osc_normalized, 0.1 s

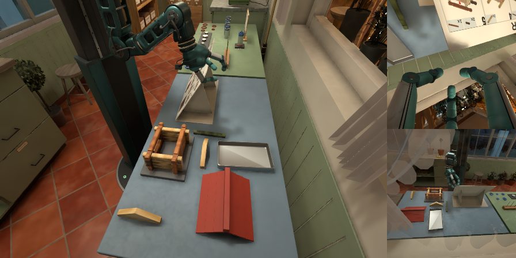R 382 172 297, 35 66 -66, -10 73 68, 39, tips 0 -28 152, 24 14 152, -24 14 152. Base. Camera 747 -400 666, -46 53 -71, 77 63 -3

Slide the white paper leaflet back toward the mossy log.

[-0.026, 0.075, 0.012, -0.084, -0.049, 0.216, 0.46, 0.000, 0.000, 0.000, 0.000, 0.000, 0.000, 0.000, 0.000, 0.000, 0.000, 0.000, 0.000]
